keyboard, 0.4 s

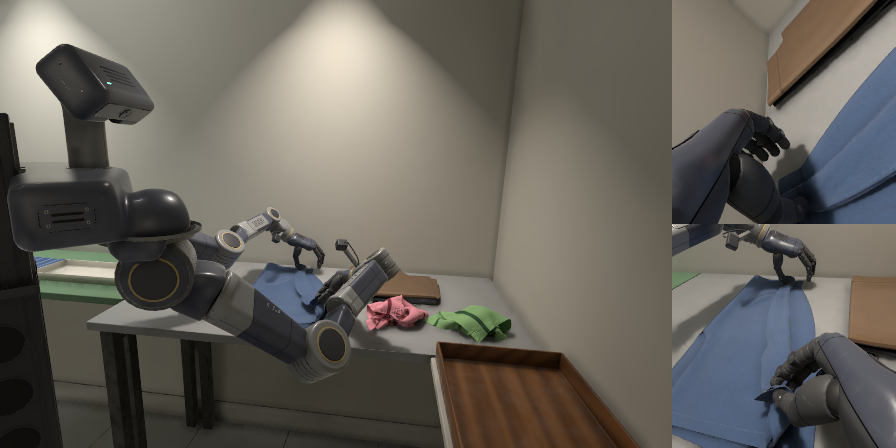R -33 420 978, -69 72 3, 5 0 100, 0, tips 15 44 122, 23 58 126, 4 57 126, -12 50 122, -28 52 109. L -90 449 1352, 17 97 17, -98 18 -3, 57, tips 15 -8 124, 21 -80 125, 4 -80 125, -13 -81 121, -28 -83 110. Base. Camera 1259, 0 21 98, 100 -2 0

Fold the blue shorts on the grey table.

R> d1 s8 L> d17 r1 i1 l1 z8 thumb 0 4 0 index 0 -4 0 middle 0 -6 0 ring 0 -6 0 little 1 -6 0
